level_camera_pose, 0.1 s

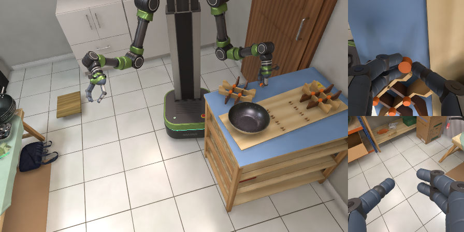R -523 939 949, -20 57 -80, -97 0 24, 32, tips 0 -25 146, 12 24 147, -12 24 147. L 477 1098 1163, 0 100 5, 11 5 -99, 12, tips 0 15 145, 12 -14 147, -12 -13 147. Base. Camera 1206, -6 76 65, 100 8 0
R369735487480557420403500524032t500500500i500500500m500500500 L619774541500600505511505401012t500500500i500500500m500500500 B500500500

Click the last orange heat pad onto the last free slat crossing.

R369735487481557421403500524032t500500501 L602775545500600506497506400000t500487495i500510496m500510496
